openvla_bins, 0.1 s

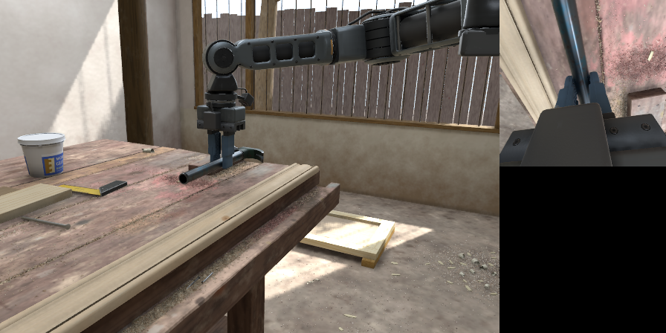R -63 -11 900, -1 97 25, -88 -13 46, 21. Camera 289, 0 -97 -26

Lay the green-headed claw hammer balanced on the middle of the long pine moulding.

123 133 111 128 128 128 1
